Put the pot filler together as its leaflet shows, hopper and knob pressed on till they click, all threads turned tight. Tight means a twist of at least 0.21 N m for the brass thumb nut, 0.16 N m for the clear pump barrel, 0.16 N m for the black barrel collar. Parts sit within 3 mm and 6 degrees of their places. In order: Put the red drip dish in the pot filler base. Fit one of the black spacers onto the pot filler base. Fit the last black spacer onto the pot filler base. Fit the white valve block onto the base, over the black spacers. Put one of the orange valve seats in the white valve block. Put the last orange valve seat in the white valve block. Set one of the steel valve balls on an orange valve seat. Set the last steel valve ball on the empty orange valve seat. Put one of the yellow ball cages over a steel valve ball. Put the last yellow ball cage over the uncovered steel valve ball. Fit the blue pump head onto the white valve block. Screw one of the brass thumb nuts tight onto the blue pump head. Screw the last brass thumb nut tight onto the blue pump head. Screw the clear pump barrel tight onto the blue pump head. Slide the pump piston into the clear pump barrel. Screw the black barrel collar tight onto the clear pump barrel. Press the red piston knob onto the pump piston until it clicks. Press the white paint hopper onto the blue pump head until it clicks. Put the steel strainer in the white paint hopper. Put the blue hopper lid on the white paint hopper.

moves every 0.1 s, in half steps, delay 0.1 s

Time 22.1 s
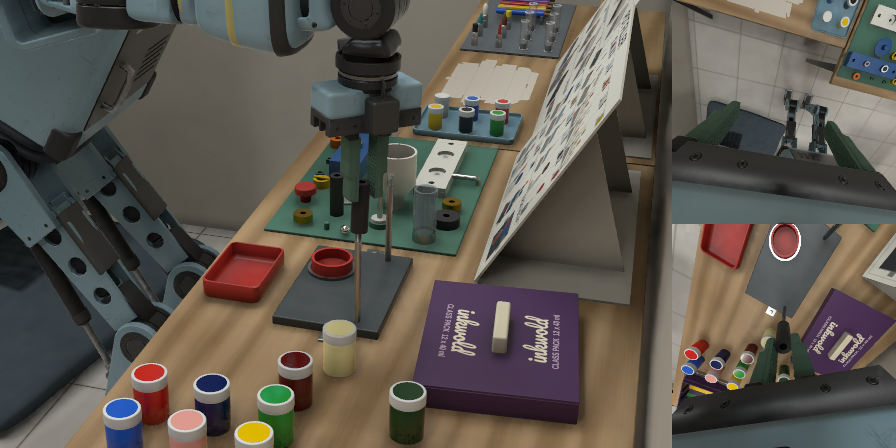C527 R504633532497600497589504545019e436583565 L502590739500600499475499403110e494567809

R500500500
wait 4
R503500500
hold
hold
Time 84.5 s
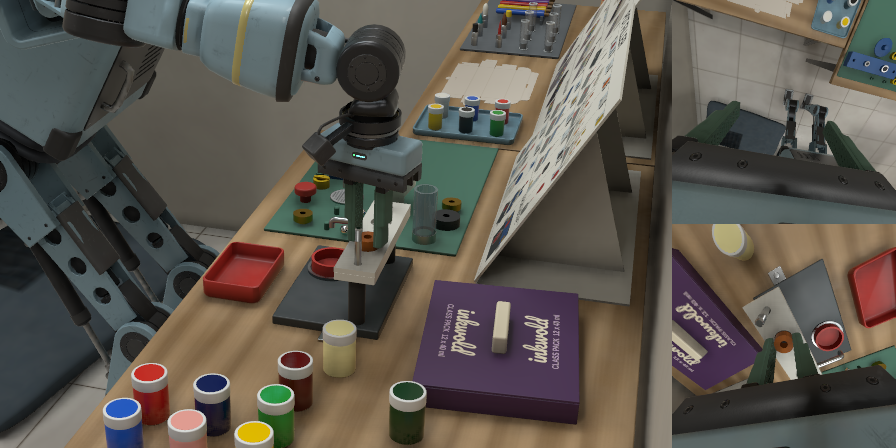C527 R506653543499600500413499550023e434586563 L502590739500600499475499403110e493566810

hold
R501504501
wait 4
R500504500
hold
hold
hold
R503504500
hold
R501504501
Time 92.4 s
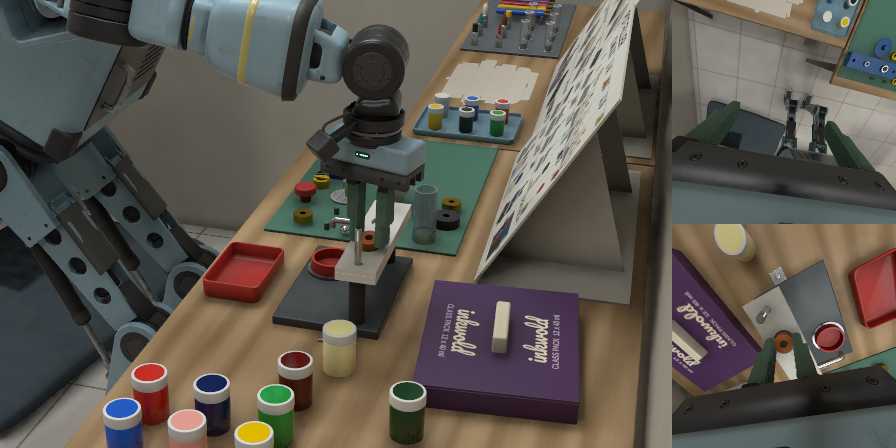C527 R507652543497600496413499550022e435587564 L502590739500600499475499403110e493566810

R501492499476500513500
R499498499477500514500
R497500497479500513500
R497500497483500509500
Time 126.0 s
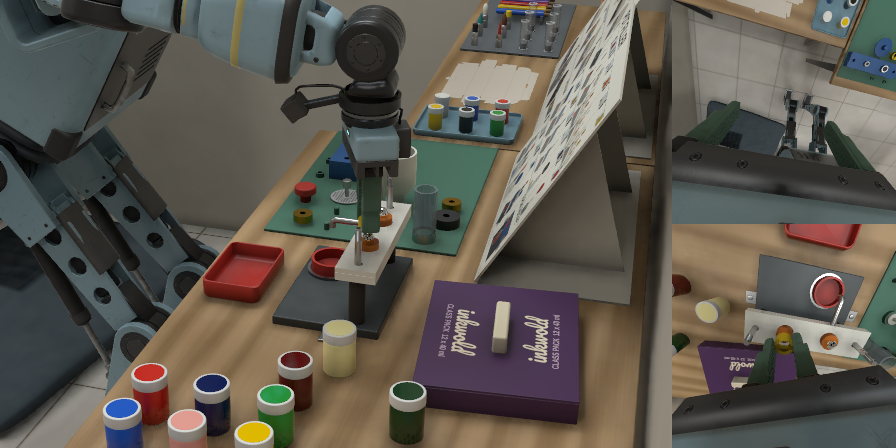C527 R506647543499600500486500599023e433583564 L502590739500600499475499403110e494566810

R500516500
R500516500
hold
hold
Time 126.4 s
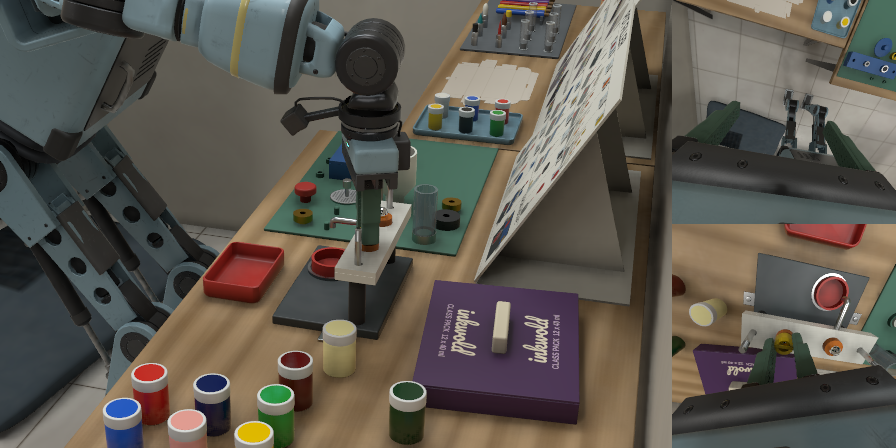C527 R506651543499600500486500599023e434584564 L502590739500600499475499403110e494566810

hold
R500502500500500500511
hold
hold
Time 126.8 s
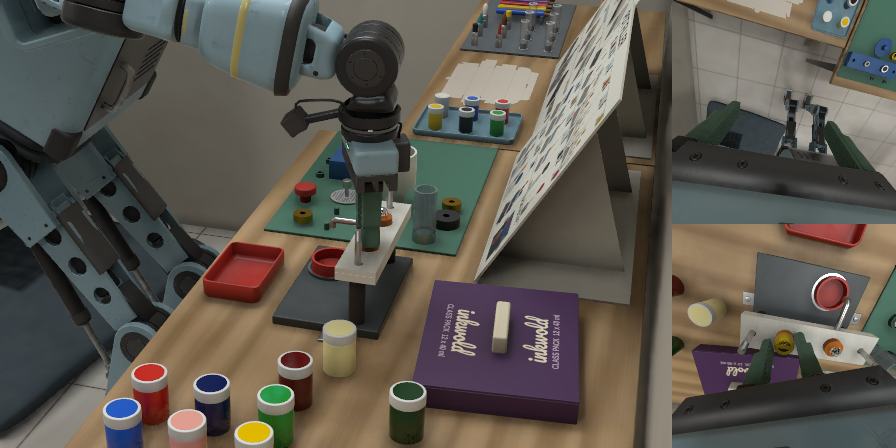C527 R506651543500600500486500599034e434584564 L502590739500600499475499403110e494566810

hold
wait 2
R501480501500498500500
R501460507500494500500
R503450525500476500500
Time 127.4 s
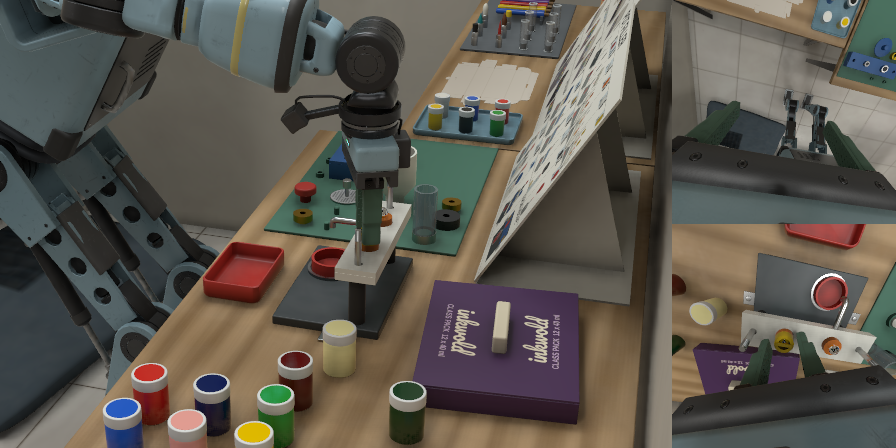C527 R507649543500600500485500599034e434584564 L502590739500600499475499403110e494566810

R502454547500454500500e493474501
R504464564500438500500e494474503
R504474575499428501500
R506482579500424500500
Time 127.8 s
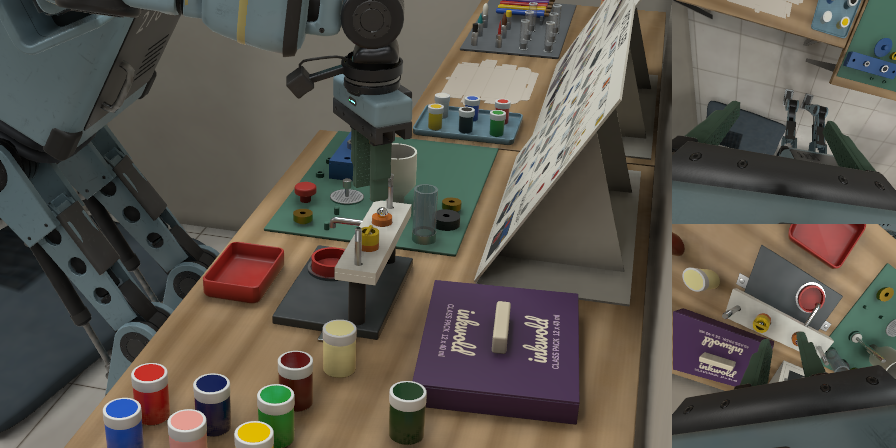C527 R507640554500600500451500587034e432579564 L502590739500600499475499403110e493566810

R506488579500424500500
R506494582500424500500
R506496582500422500500
R506500582501422501500e517490511
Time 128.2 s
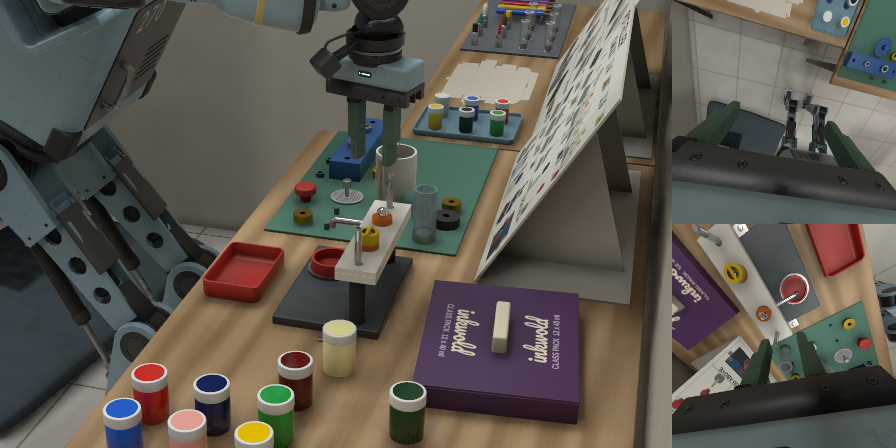C527 R509638571500600499411500546034e433577565 L502590739500600499475499403110e493566810

R504502581501424501500
R506504579500424500500
R506506579500422500500
R504508581500422500500
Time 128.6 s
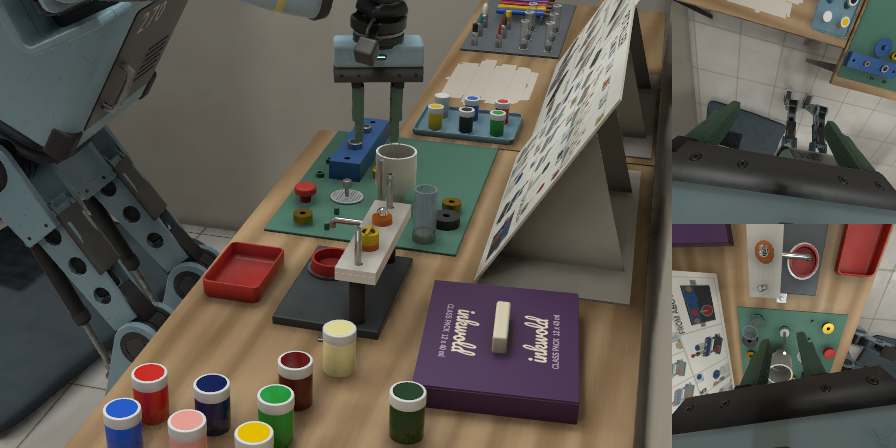C527 R511638588500600499401500490034e437576567 L502590739500600499475499403110e494566810

R504510581500424500500
R504514581501424501500e533496521
R506516579501424501500
R506518579500424500500
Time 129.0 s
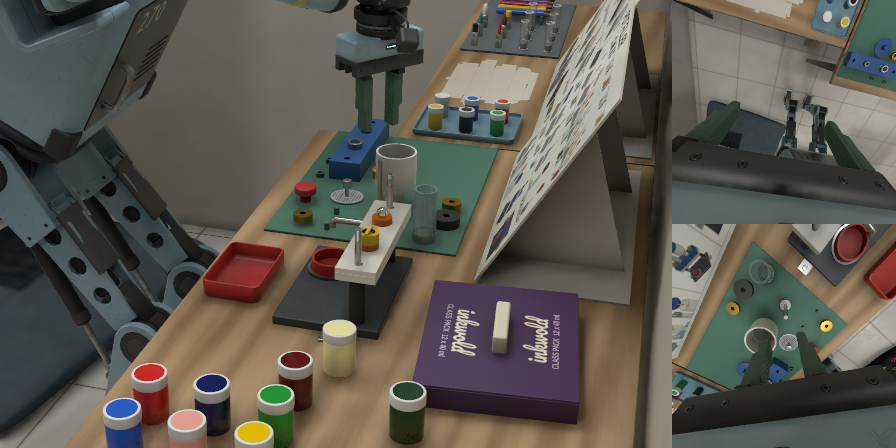C527 R512641606499600499422499437034e444576571 L502590739500600499475499403110e494566810

R504522578500424500500
R504524578500426500500
R504530578500426500500
R506538574501428501500e543516534
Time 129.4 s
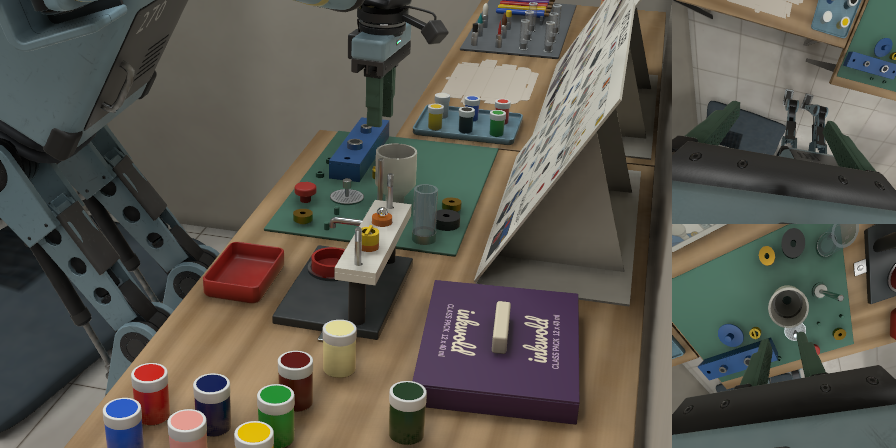C527 R513645623499600498468498405034e452577577 L502590739500600499475499403110e494566810

R504546569501432501500e541518535
R504560561501442499500e540528534
R502570549500454500500e534532528
R501562527500472500500
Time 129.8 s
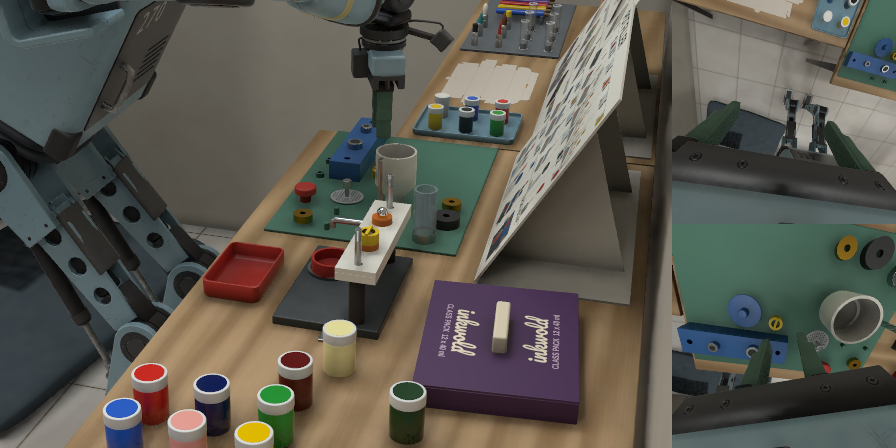C527 R515657637499600498515498401034e462582584 L502590739500600499475499403110e494566810

R501548510
R501526501
hold
hold
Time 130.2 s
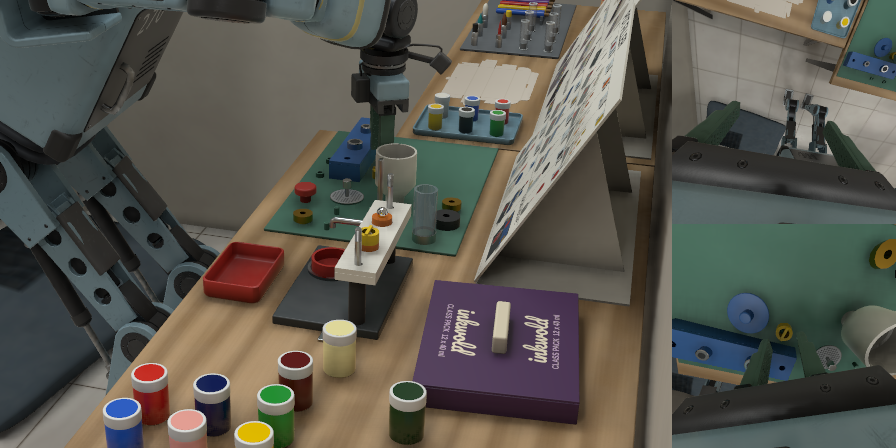C527 R515666639499600498523498403034e465587587 L502590739500600499475499403110e494566809

hold
R500516497
R500532497
R500538500
R500534503
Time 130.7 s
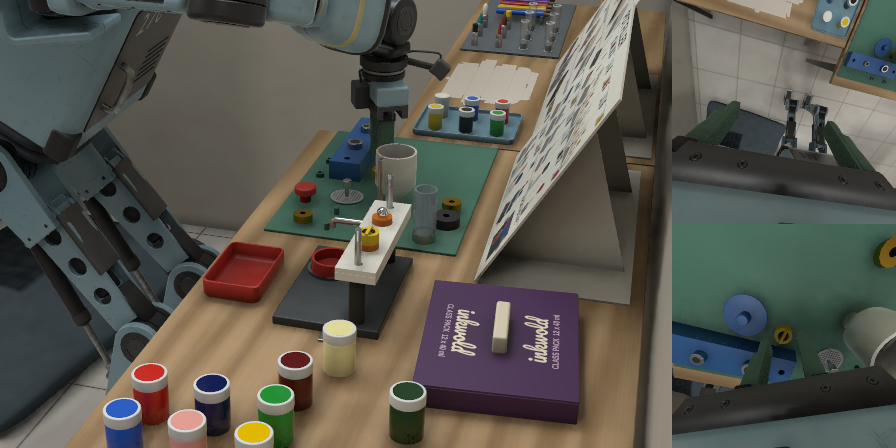C527 R515669639499600498523498403034e465589587 L502590739500600499475499403110e494566809

R500520500
hold
hold
hold
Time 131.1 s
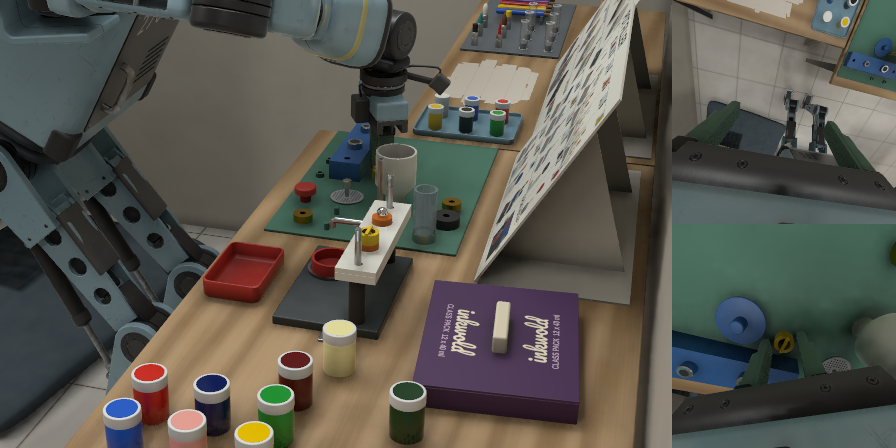C527 R515673639499600498523498403034e466591588 L502590739500600499475499403110e494566809

R500500500500500500485
hold
hold
hold
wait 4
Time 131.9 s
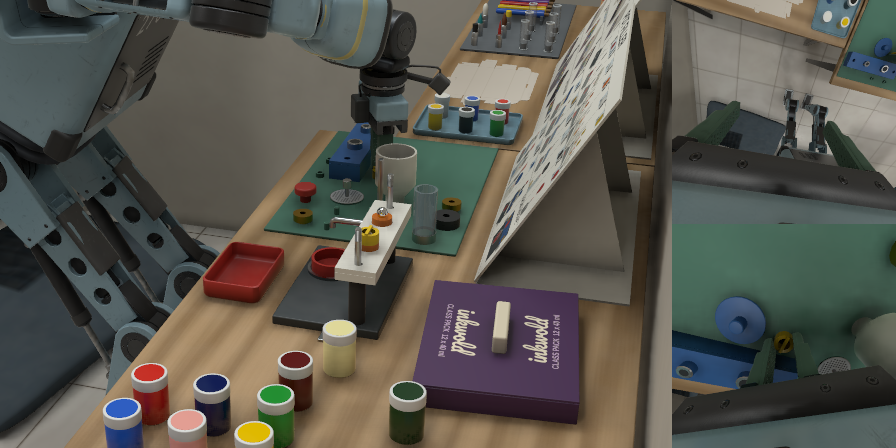C527 R515673639499600498523498403024e466591588 L502590739500600499475499403110e494566809

R500498500500500500493
R500486500
R499468499
R499444493500496500500
R500424486500490500504
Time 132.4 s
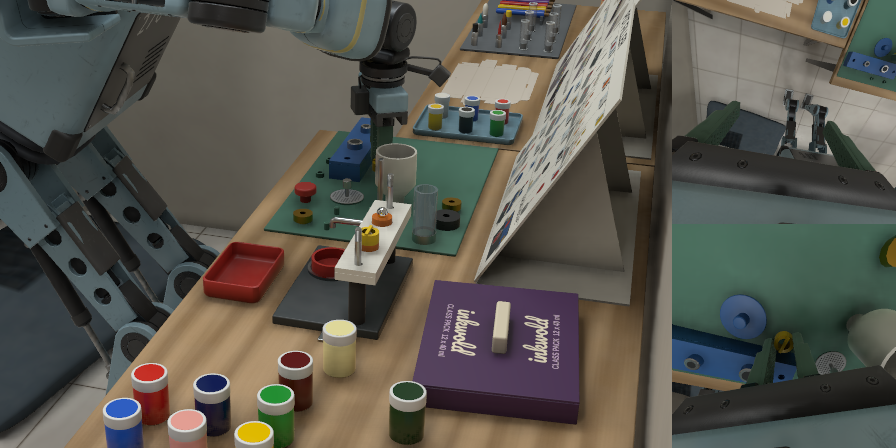C527 R515669639499600498523498403024e465590587 L502590739500600499475499403110e494566809

R500416466500478500500
R498418445500466500500e462462468
R498426428501456501500e455470461
R498436419501448501500e452478461
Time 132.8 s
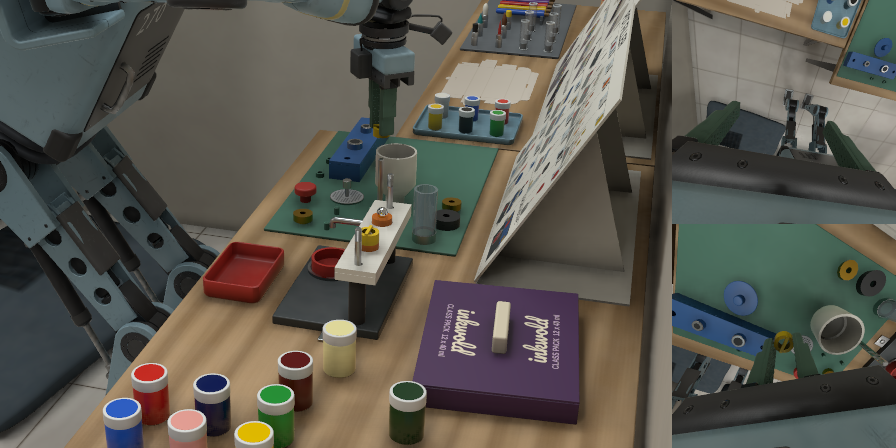C527 R514651630500600498542499409024e459582582 L502590739500600499475499403110e494566809

R498446411500444500500
R497454407497442500500
R500454404499440499500
R500464401500438500500
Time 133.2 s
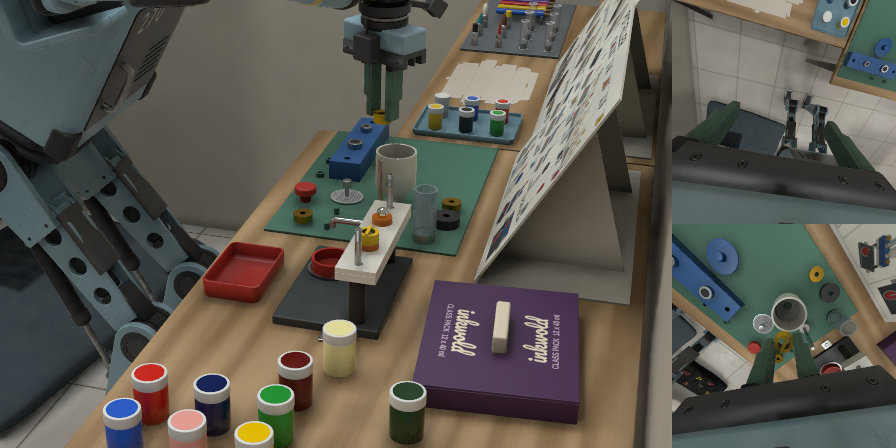C527 R514639611500600499575499434024e449579574 L502590739500600499475499403110e494566810

R498472400500436500500
R498476400499434501500e465500479
R498484397497434500500e469498483
R498490397499434499500
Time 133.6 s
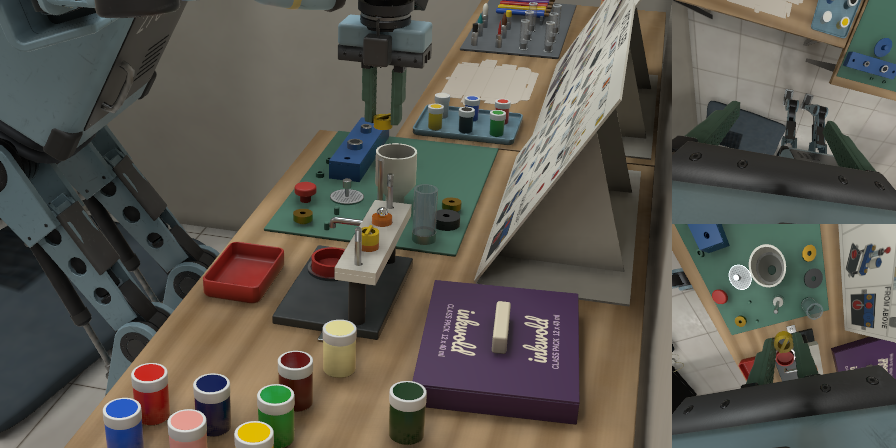C527 R513633589499600499597500475024e440580568 L502590739500600499475499403110e494566810

R497502395500434500500
R500514398500436500500
R498536411497442500500
R498550428497452500500
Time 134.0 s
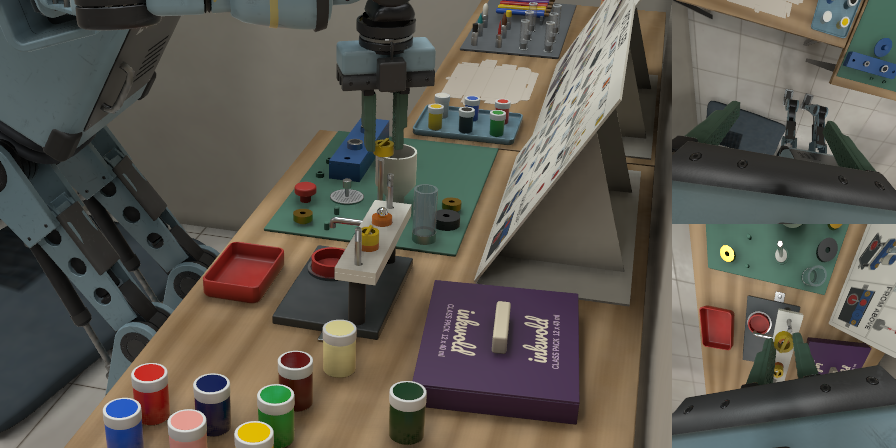C527 R512635567500600500598500522024e435583565 L502590739500600499475499403110e494566810

R498552456499470499500
R500544480500486500500
R500524494
hold
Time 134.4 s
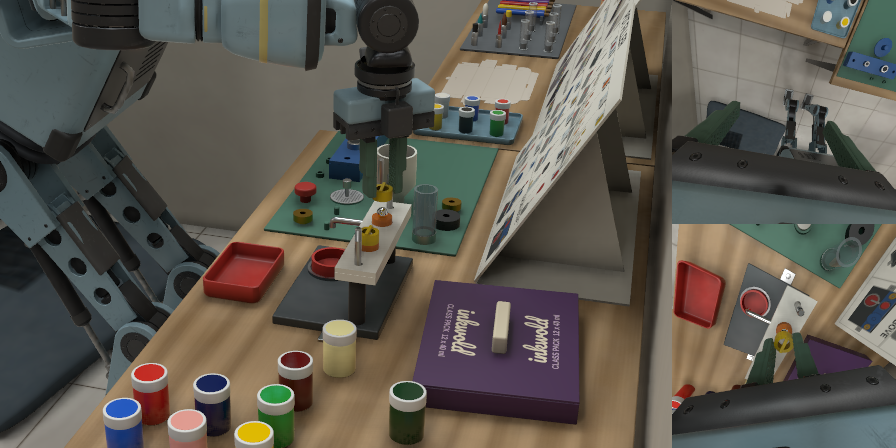C527 R511645559499600500592501540024e435588564 L502590739500600499475499403110e494566809

hold
R500504500500502500500
R500508500
R500512500500502500500
R501512501
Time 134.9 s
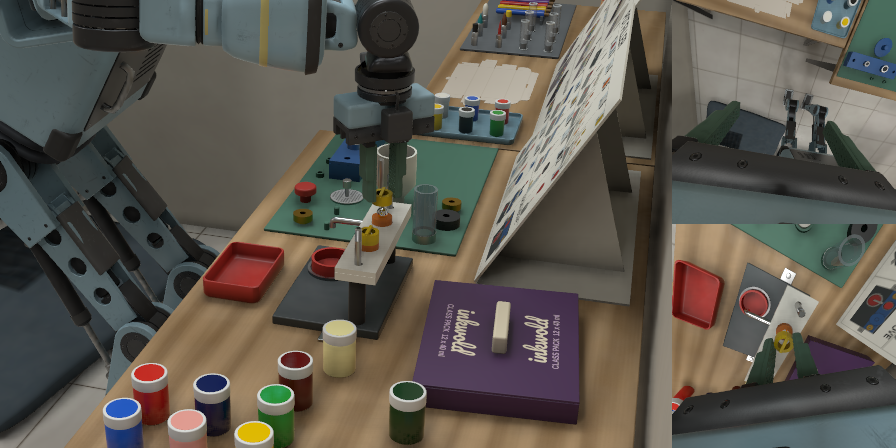C527 R511646559499600499592501539024e435588564 L502590739500600499475499403110e494566809

R500514500
R500514500
R500514500
R500514500
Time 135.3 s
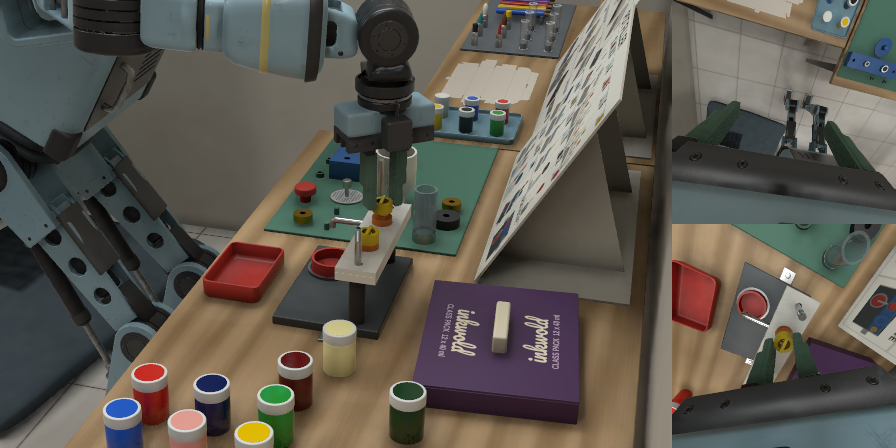C527 R511649559499600499592501539024e435589563 L502590739500600499475499403110e494566809

hold
hold
hold
R500500500500500500510
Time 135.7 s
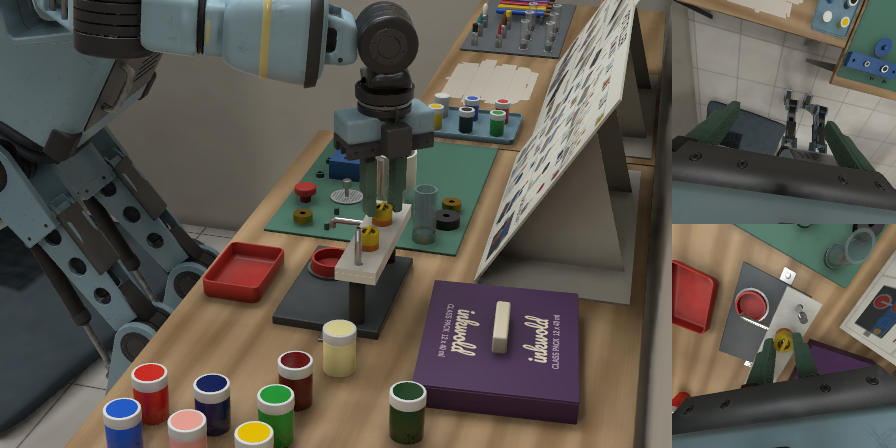C527 R511651559499600499592501539024e435590563 L502590739500600499475499403110e494566809

hold
hold
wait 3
R501478501
R501456504500502500500e499476501
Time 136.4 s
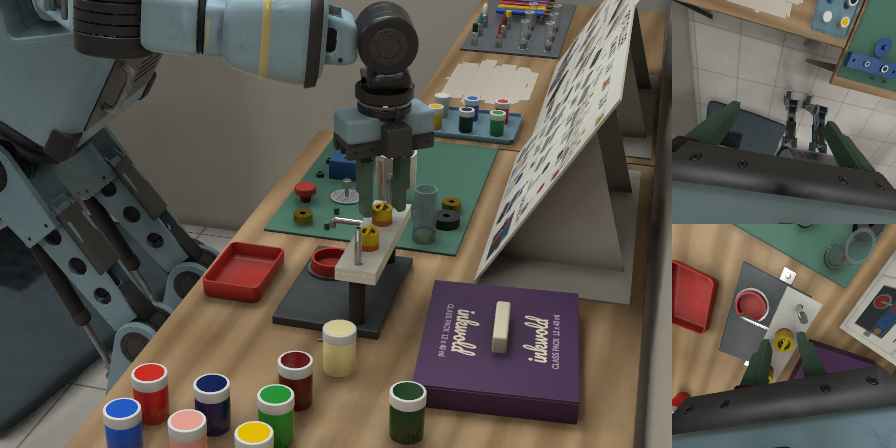C527 R511651559499600499592501539034e435590563 L502590739500600499475499403110e494566809

R500444520500504500500
R497450540500508500500
R496466569500514500500
R495478593500518500530
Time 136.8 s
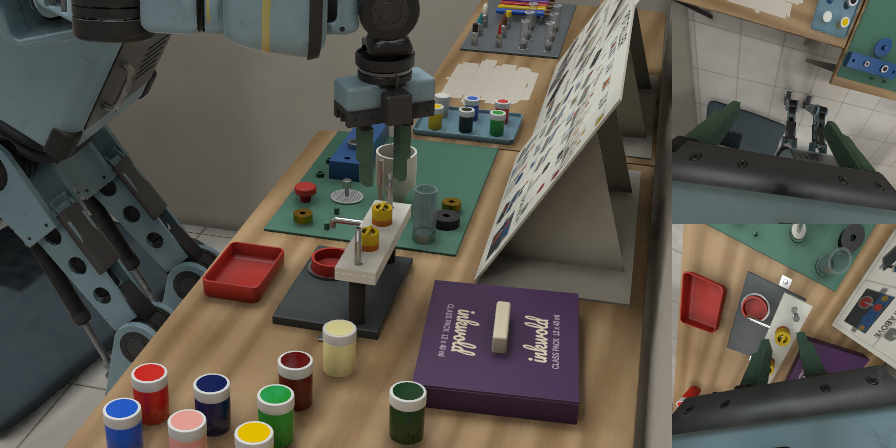C527 R511641563500600499593501536034e435585564 L502590739500600499475499403110e493566810

R495494607500520500500
R493502612500522500500e516490510
R493508612501522501500e523488514
R493512609503522500500e530488518
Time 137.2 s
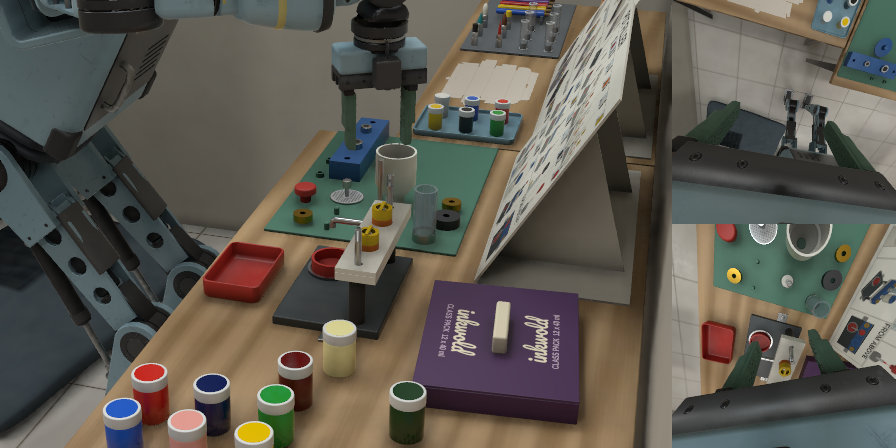C527 R511638585500600498598500522064e437583565 L502590739500600499475499403110e493566810

R493516609501520501500
R493520609500520500500
R495520607500522500500
R495524607503522500500
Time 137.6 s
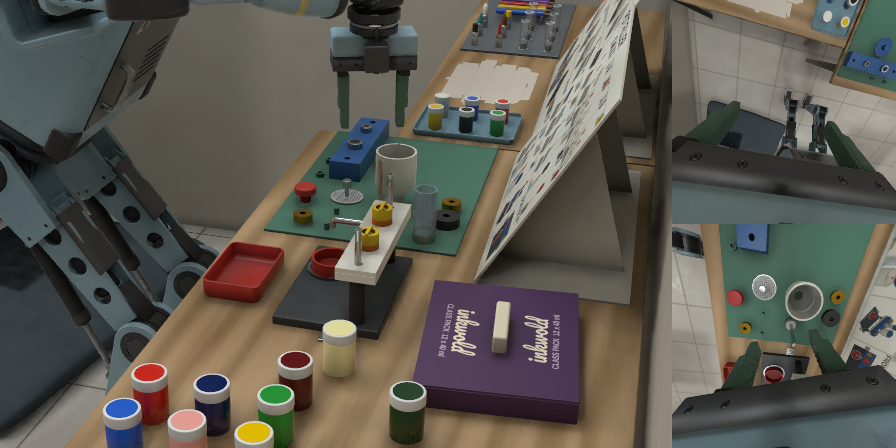C527 R510641608500600498600500507064e444581570 L502590739500600499475499403110e494566809

R495526607503522500500e552498541
R493528606500520500500e555494549
R493530606500520500500
R492534605500520500500
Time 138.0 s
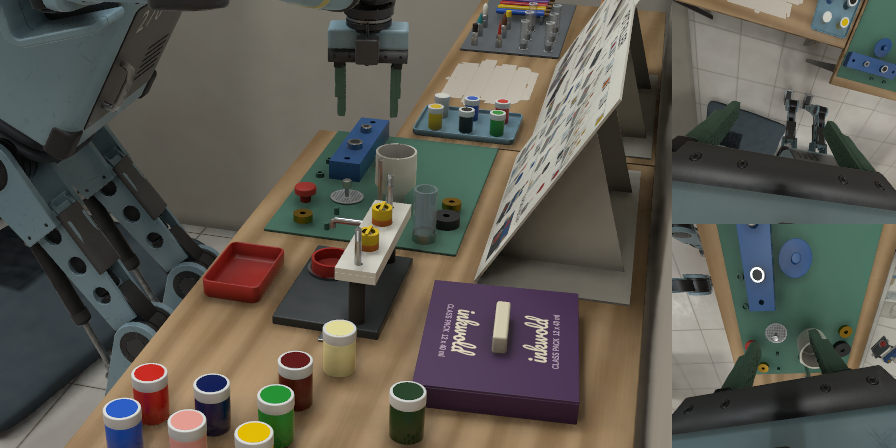C527 R509647632500600498600500491064e456581579 L502590739500600499475499403110e493566810

R496532600501520499500
R495542591501518501500
R496540566501514501500
R497534540500508500500
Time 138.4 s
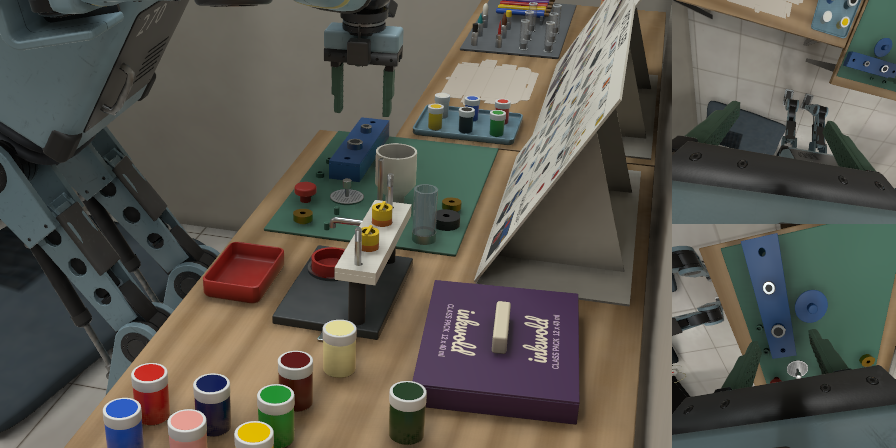C527 R508655653500600498597500476064e467584591 L502590739500600499475499403110e494567809

R499520518
hold
hold
hold
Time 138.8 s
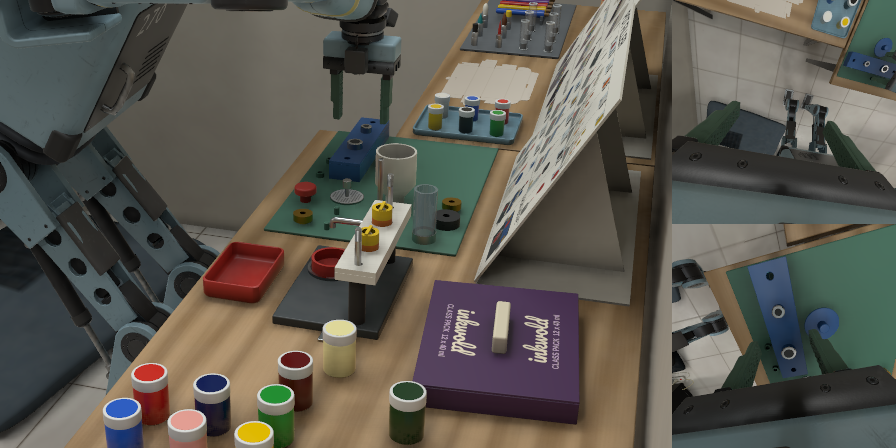C527 R508659659500600498596500473064e471586595 L502590739500600499475499403110e494567809

hold
R500514500
R500530500500502500500
R500542500e504514504
R500544500
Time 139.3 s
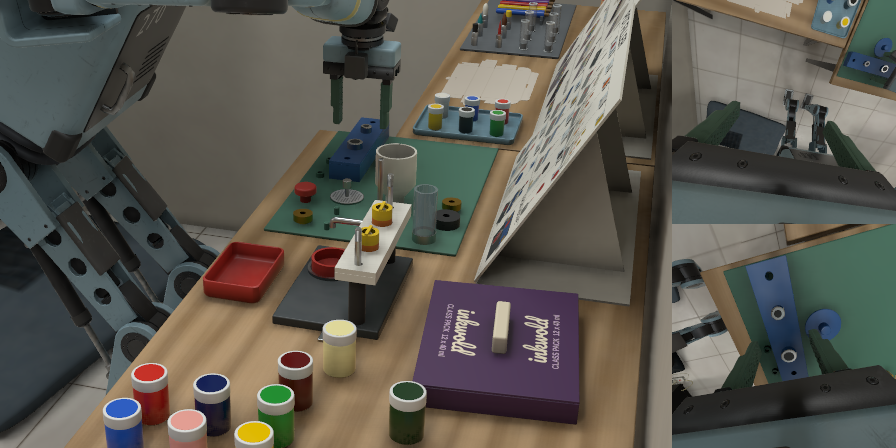C527 R508662658500600498596500473064e471588595 L502590739500600499475499403110e494567809

R501540501
R499534501
R500516500
hold
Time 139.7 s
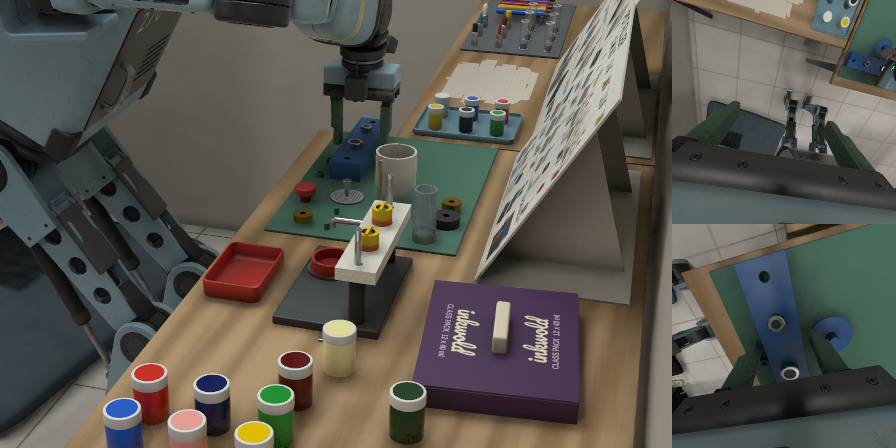C527 R508671659500600498596500472064e472592597 L502590739500600499475499403110e493566810

hold
hold
R501500499500500500476
hold
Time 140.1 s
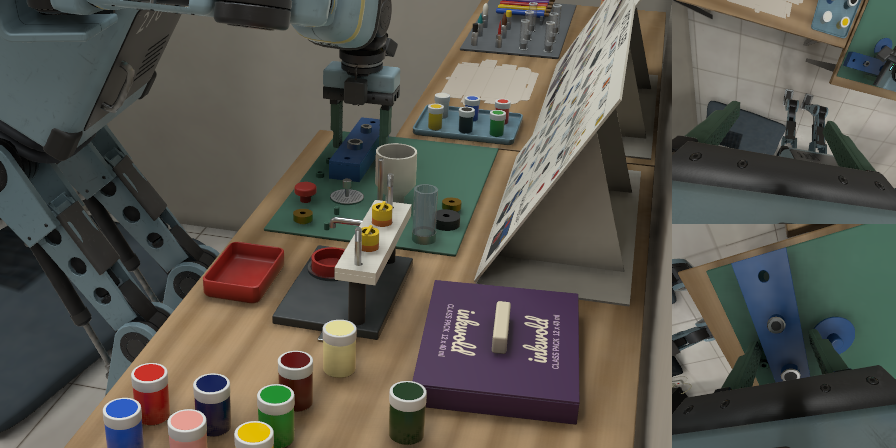C527 R508672659500600498596500472062e472592596 L502590739500600499475499403110e493566810

R500500500
hold
R500490500
R500474500
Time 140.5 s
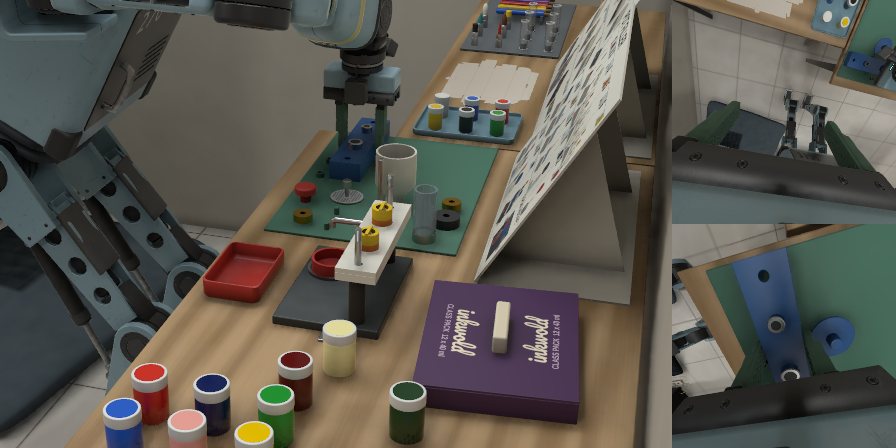C527 R508672658500600498596500472048e472592596 L502590739500600499475499403110e493566810

R501452490501508499500
R499430473500522500500
R500422452500540500500
R501430434500556500500
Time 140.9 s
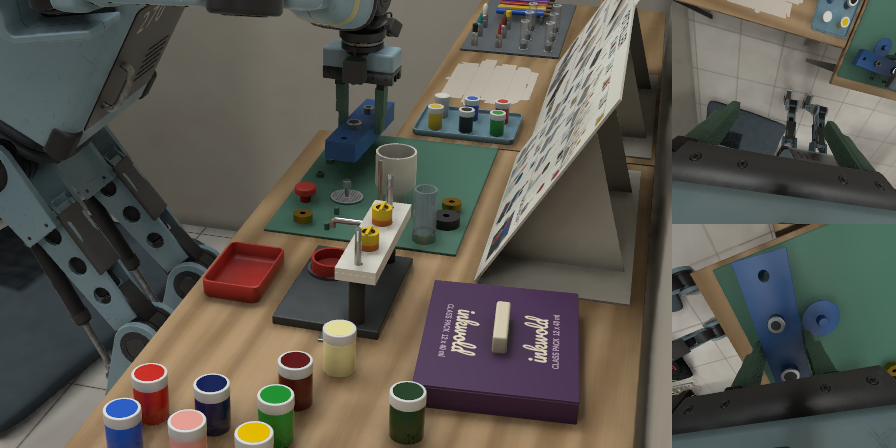C527 R508660655500600498592499462048e470587593 L502590739500600499475499403110e494566810

R503442421500566500500e453466451
R504450414500570500500e449472449
R503456409500574500500e446474452
R503462409500576500500
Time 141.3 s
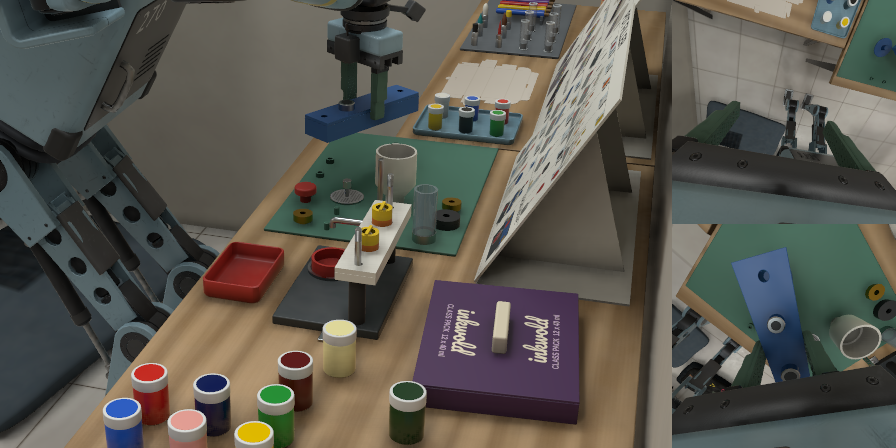C527 R508648637500600499563499422048e460580583 L502590739500600499475499403110e493566810

R504466408500576500500
R504468405500576500500
R503474407500576500500
R503476407499578501500e455490472
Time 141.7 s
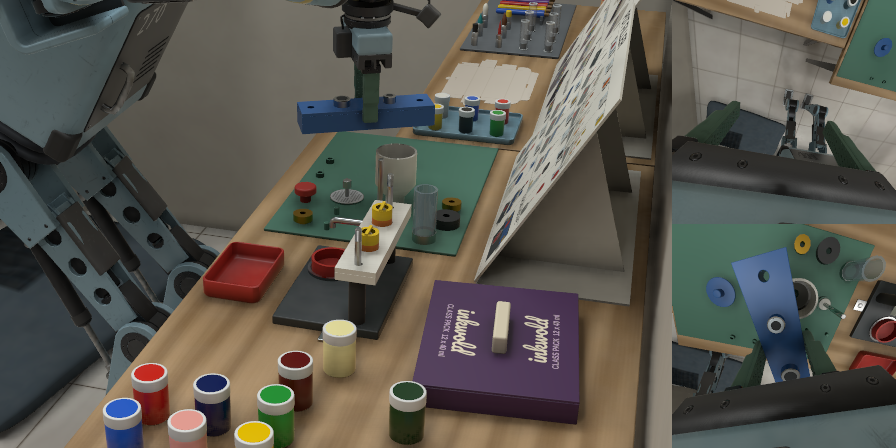C527 R508641617500600500510500401048e448578573 L502590739500600499475499403110e494566809

R503476407499578501500
R504478405500578500500
R504482405500578500500
R504482405500578500500
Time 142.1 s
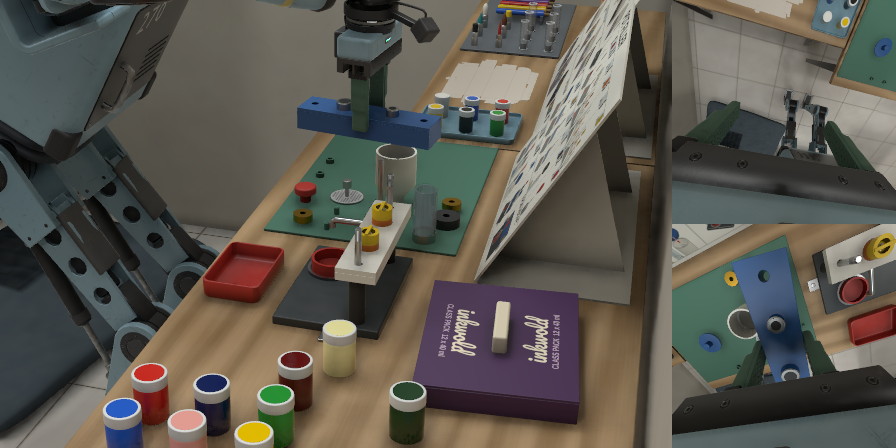C527 R508637597499600500453500412048e439577568 L502590739500600499475499403110e494566810

R503484407500578500500e473498487
R503488407499578501500e480498492
R503490404499580501500e486498494
R503492404500580500500e490498496
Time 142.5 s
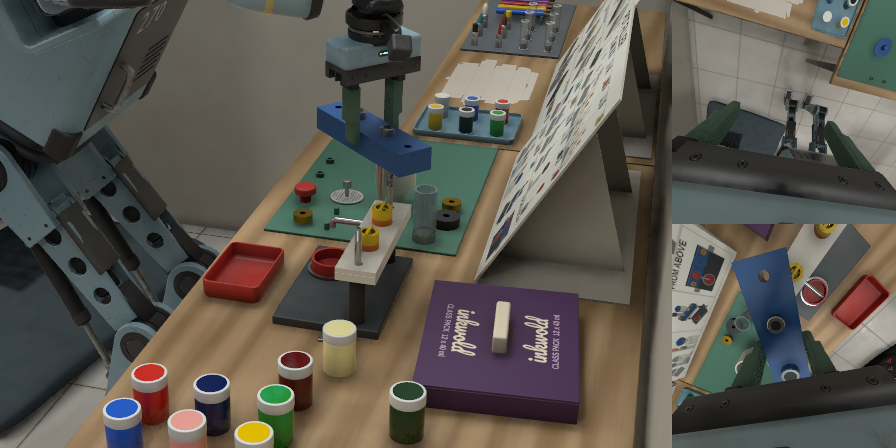C527 R508634577499600500412499453048e433577565 L502590739500600499475499403110e494566810

R504496405499578499500
R504502408497574500500
R503510424499562501500
R501514445500546500500
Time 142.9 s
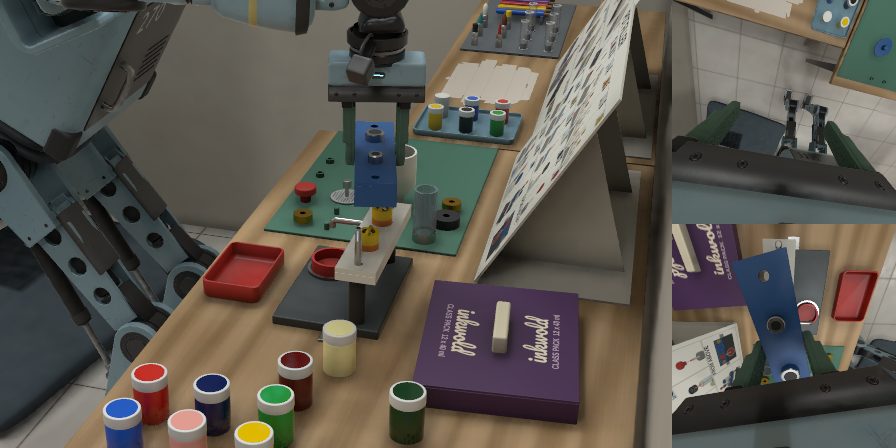C527 R509634557499600500400499508048e433578565 L502590739500600499475499403110e494566810

R501514470500526500500
R500508489
hold
hold
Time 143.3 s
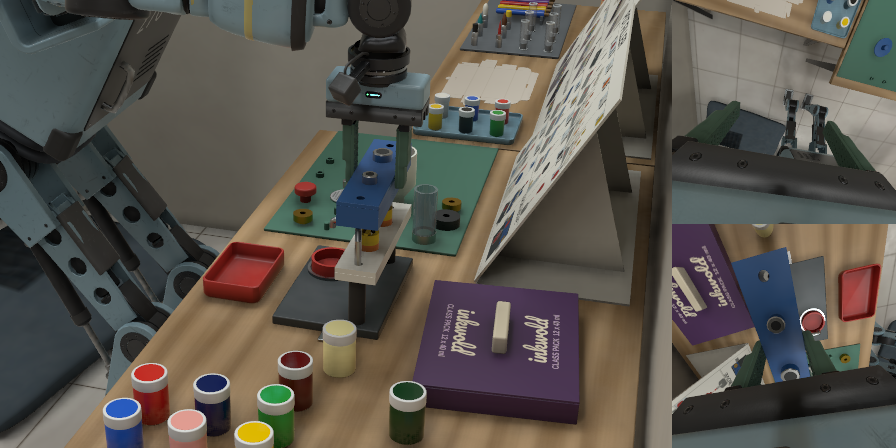C527 R509637551499600501403499525048e434580565 L502590739500600499475499403110e494566810

hold
hold
R499498501500502500500
R500500503499506499500
R501502501
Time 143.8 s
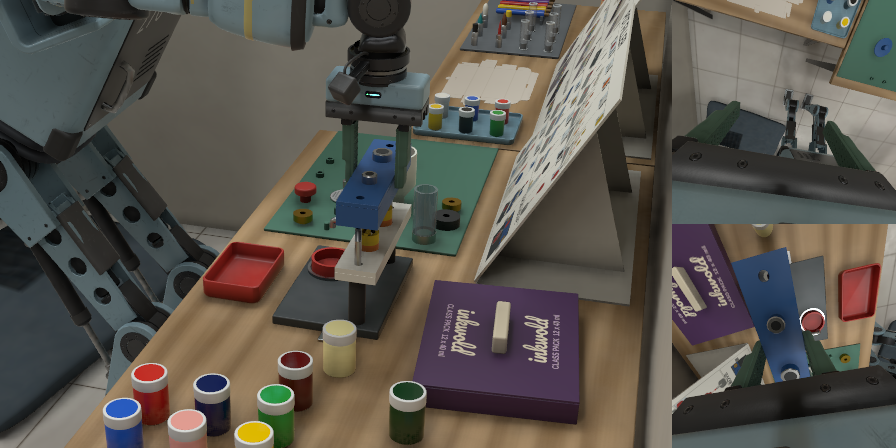C527 R509637551499600500403499526048e434580565 L502590739500600499475499403110e494566810

R500502500500502500500
R500504500
R500506500
R500508500
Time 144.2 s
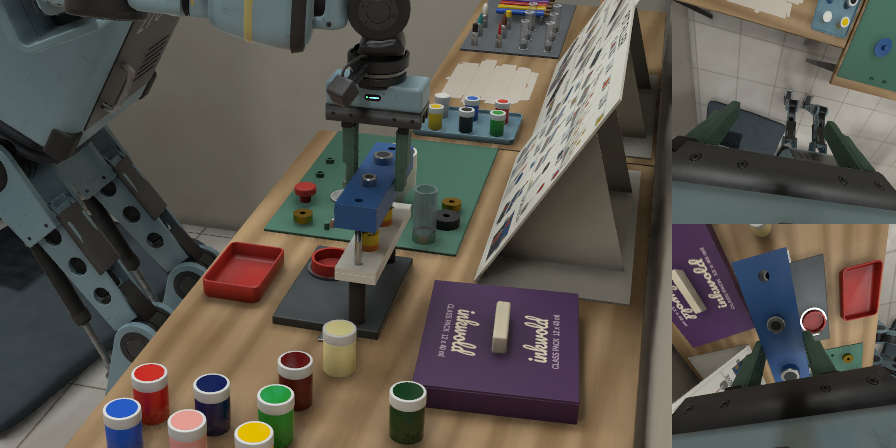C527 R509638551499600500404499527048e433580564 L502590739500600499475499403110e494566810

R500508500
R500510500
R500510500
R499508501
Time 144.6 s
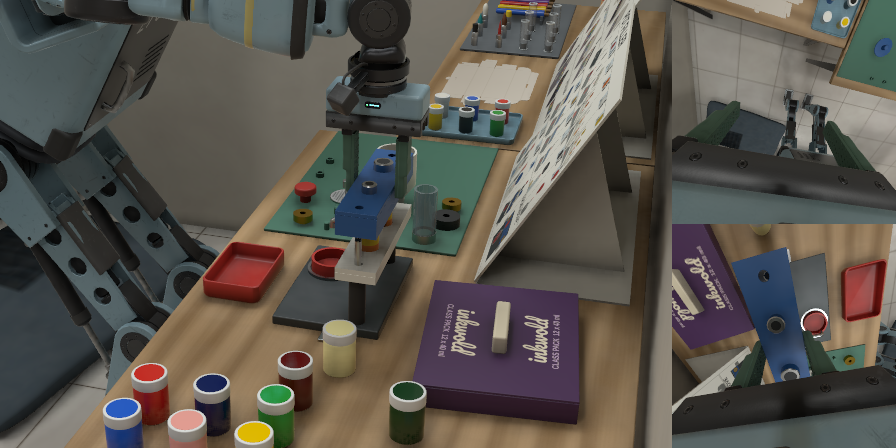C527 R509641551499600500404499527048e434581564 L502590739500600499475499403110e494566810

R499508501
R500508500
R500510500
R500508500
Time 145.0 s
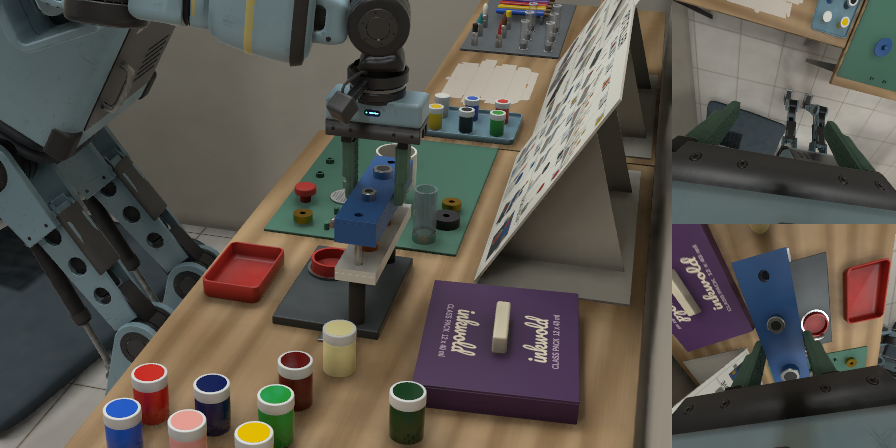C527 R509643551499600500404499527048e434582564 L502590739500600499475499403110e494566810

R500508500
R500510500
R500510500
R500508500
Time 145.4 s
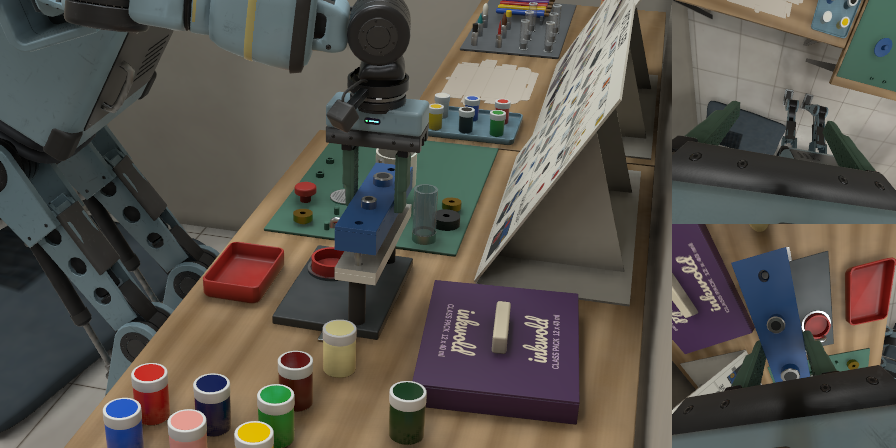C527 R509645551499600500404499527048e434583564 L502590739500600499475499403110e494566810

R500508500
R500508500
R500508500
R499510501
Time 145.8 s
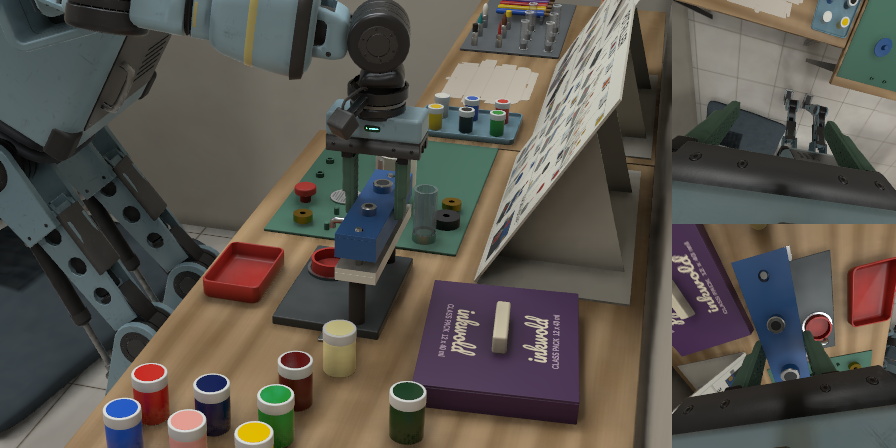C527 R509647551499600500404499527048e434584564 L502590739500600499475499403110e494566810

R499510501
R500510500
R500508500
R500506500
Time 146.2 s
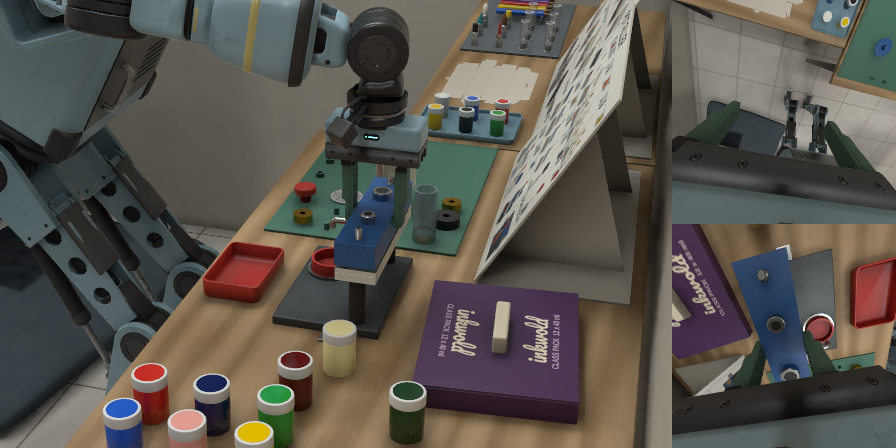C527 R509650551499600500404499527048e434585564 L502590739500600499475499403110e494566810

hold
hold
R500500500500500500510
R500500500499500501509
